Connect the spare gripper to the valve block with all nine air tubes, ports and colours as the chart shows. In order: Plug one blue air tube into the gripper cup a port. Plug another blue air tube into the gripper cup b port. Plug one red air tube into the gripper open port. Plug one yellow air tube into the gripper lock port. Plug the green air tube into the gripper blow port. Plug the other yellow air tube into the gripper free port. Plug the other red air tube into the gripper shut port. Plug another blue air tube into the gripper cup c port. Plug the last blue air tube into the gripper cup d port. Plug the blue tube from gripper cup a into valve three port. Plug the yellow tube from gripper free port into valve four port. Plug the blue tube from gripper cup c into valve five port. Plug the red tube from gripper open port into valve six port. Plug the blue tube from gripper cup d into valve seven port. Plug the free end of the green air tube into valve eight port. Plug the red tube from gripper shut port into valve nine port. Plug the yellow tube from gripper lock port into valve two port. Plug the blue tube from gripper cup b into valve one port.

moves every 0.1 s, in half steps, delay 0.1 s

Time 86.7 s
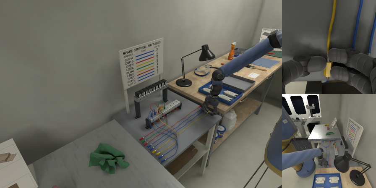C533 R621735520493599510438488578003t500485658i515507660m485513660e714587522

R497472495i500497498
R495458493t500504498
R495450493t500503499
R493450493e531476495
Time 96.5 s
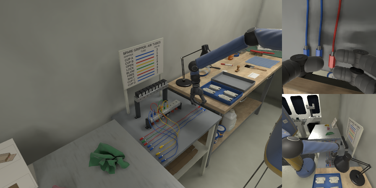C533 R606729539516597481439525576015t500480658i515518660m485517660e675584527

R500526498
R500518498
R501514496
hold
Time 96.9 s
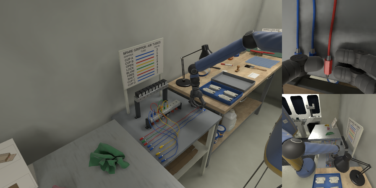C533 R606735540515597481440525576015t500480658i515518660m485517660e674587527

R501506494
Ri500500501
hold
Rt500504500i500497501m500496500
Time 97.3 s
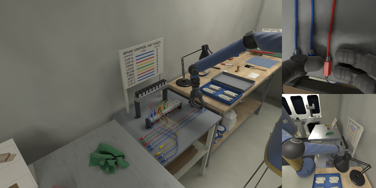C533 R606735540515597481440524576015t500480658i515517660m485517660e675587527

Rt500505500i500496500
Ri500496500m500495500
Rt500499500i500495500m500495500
Rm500500501
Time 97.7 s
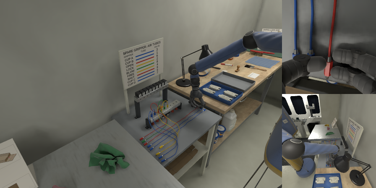C533 R606735540515597481440524576007t500484659i515513660m485513660e675587527

Ri500496500m500501500
Ri500496500
Ri500496500
Rt500503499i500500499m500498500
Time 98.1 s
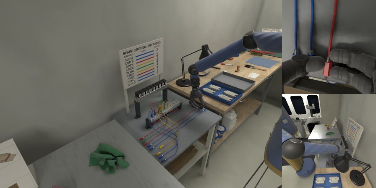C533 R606735539515597481440524576006t500482658i515509660m485513659e675587527

Rt500505498i500499499m500496499
Rt500507497i500498498m500495498
Rm500495498
R501502496
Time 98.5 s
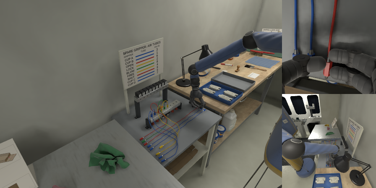C533 R606735539515597481440524576004t500484658i515508659m485512659e674587527

R501494496t500506497i500497499m500494498
R501480496
R499464494t500506497e520482503
R495452491e522476504
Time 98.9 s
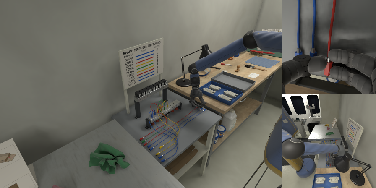C533 R606731539515597481440524576003t500485658i515508659m485512660e676584527

R493448493e520478503
R493454493e516480503
R495474493e514490500
R499492496e512504500
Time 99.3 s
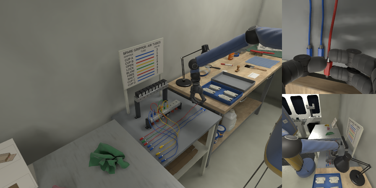C533 R605722538515597481440524576003t500485658i515508659m485512660e677579528

hold
hold
hold
hold
R495512503503498496500
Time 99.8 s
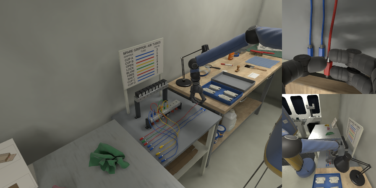C533 R605722538515597481440525576003t500485658i515508660m485512660e677579528

R490526511507494493500
R486536514508490491500
R485540516508490489500
R490538511508492491500
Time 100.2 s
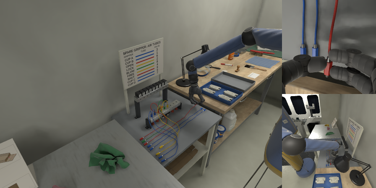C533 R603728542521597485437525574003t500485658i515508660m485512660e666583527

R495530503
R500520500
R500516498
hold
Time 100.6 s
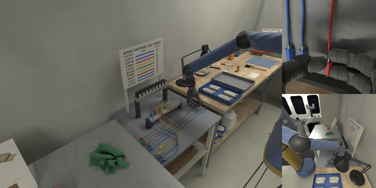C533 R602734543524596488436525573003t500485658i515508660m485512661e663586526

hold
R499500496502500500500
hold
hold
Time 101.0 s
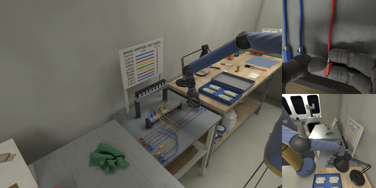C533 R602734543524596489436524573003t500485658i515508660m485512661e663587526

Rt500506497i500496498m500493497
Rt500504498i500499499m500496498
Rt500499500i500505500m500501499
Rt500496500i500509500m500505499
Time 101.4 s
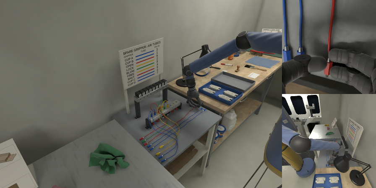C533 R602734543524596489436524573003t500485658i515509660m485513661e663587526

Rt500495500i500509500m500505499
Ri500508501
Rt500499500i500506501
hold
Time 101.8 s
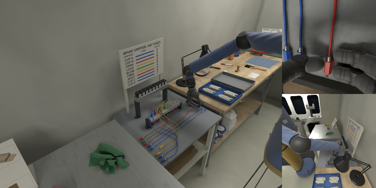C533 R602734543524597489436524573015t500481658i515518660m485517660e663587526

hold
Ri500502501
hold
R501494496503500505500
R503484496506502513500i500501501
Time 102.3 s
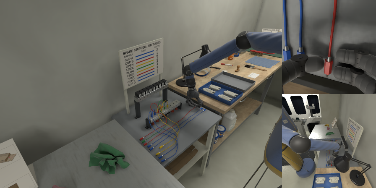C533 R602734543523597490436522573015t500481658i515520660m485518660e665586526

R505474497510506522500i500499500e600478509
R505468497514506527500i500498500
R501468496512506524500
R501476496509504520500
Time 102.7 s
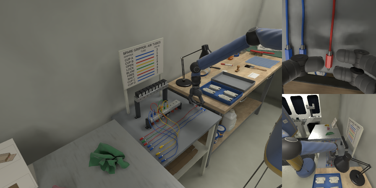C533 R602728543506600498436505577015t500481658i515519660m485518660e683581528

R498488498504502513500i500499500
hold
hold
hold
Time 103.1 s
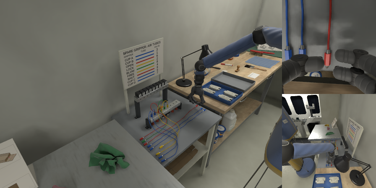C533 R602726544500600500437500577014t500481658i515518660m485518660e689580527

hold
hold
R501500496
hold
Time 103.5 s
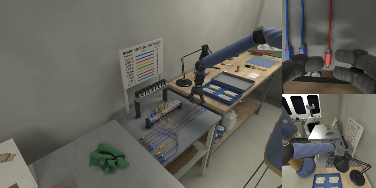C533 R602726544500600500437500577014t500481658i515518660m485518660e689580527

hold
R499518496
R499534496
R499534496
R498526498
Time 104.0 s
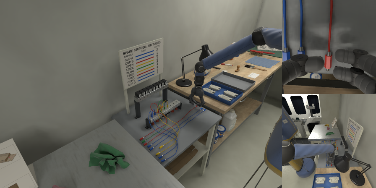C533 R602731543500600500437500577014t500481658i515518660m485518660e687583527

R501520496
R501514496
hold
hold
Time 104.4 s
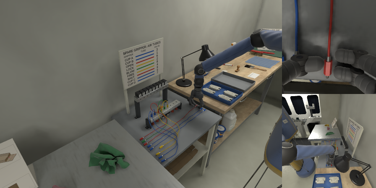C533 R602735543500600500437500577014t500481658i515518660m485518660e687585527

hold
Rt500503501i500496500m500496500
Rt500504501i500495500m500495500
Rt500504500i500495500
Rt500504500i500495500m500495500
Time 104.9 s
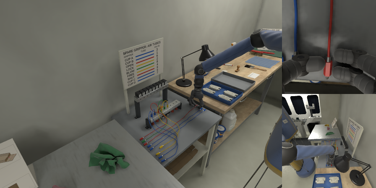C533 R602735543500600500437500577008t500484659i515514660m485514660e687585527

Rt500504500i500495500m500495500
Rt500499500i500495500m500501500
Rt500501499i500499499m500498499
Rt500504497i500497498m500496498
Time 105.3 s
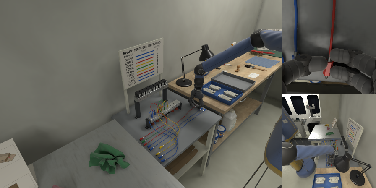C533 R602735543500600500437500577004t500485659i515510661m485513661e687585527

hold
R498490498e512496500
R499478496t500505498m500495498e518486501
R497462495t500505497i500497498
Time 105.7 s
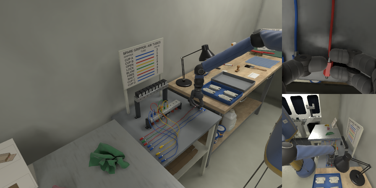C533 R602734544500600500437500577003t500486659i515509660m485512661e687583527

R495452493
R493450493
R493454493t500506497i500496498m500494497
R495474493
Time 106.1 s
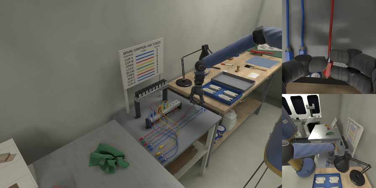C533 R601723543499600500437500577003t500486659i515509660m485513661e690579527

R497492495
R498500498
hold
hold
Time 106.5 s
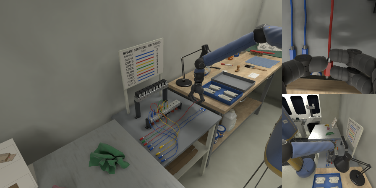C533 R601721543500600500437500577002t500486659i515509660m485513661e690578528

hold
R499498496
hold
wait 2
R495480495502502514500t500510494i500493496m500490495
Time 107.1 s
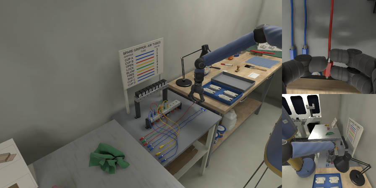C533 R601721543500600500437500577002t500486659i515509660m485513661e690578528

R489458492503502529500t500512493i500491495m500489494e608490488
R489440490505500541500m500488494e644484477
R486430489506500552500t500513492i500491495
R481428491507500558500i500491494m500487493
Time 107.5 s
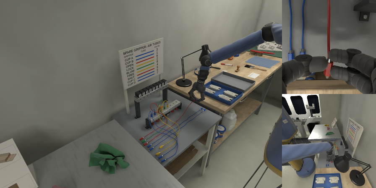C533 R598711541477597503439483578001t500487659i515508660m485513661e714575524

R475428492506500560500t500514491
R467430492506502560500
R461436493506502560500
R454450494504508560500e573520464
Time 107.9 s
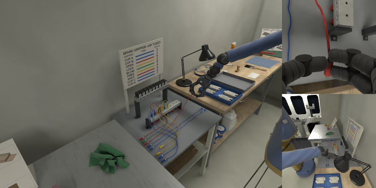C533 R590695540440580507452457577001t500487659i515508660m485513661e738578515

R449462491501516557500e547528473
R445478487493526552500
R446496485486534548500
R446508483480536545500
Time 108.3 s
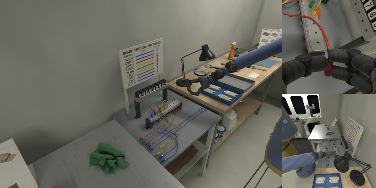C533 R579687539417553517483446583001t500487659i515508660m485513661e740585513

R448516481479536543500
R451520480477534543500e462576500
R449524477475532542500
R445528477474530544500
